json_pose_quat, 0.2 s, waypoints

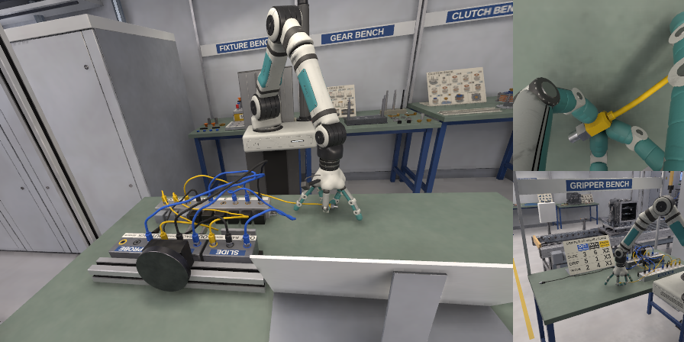R 475 211 17, 0 -1 -100, -95 30 0, 15, tips 0 -15 132, 99 -32 140, 9 13 132, -9 12 132, -98 -31 141. Base. Camera 1152 87 473, -90 -14 -41, -10 99 -11
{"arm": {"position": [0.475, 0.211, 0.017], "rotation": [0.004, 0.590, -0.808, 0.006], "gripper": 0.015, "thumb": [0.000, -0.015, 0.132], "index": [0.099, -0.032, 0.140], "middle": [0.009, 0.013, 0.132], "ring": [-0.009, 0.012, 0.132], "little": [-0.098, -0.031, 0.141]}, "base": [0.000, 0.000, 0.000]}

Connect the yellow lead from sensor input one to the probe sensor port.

{"arm": {"position": [0.459, 0.190, 0.045], "rotation": [0.028, 0.577, -0.816, 0.031], "gripper": 0.000, "thumb": [0.000, -0.009, 0.127], "index": [0.094, -0.031, 0.143], "middle": [0.006, 0.007, 0.129], "ring": [-0.005, 0.006, 0.128], "little": [-0.091, -0.029, 0.145]}}
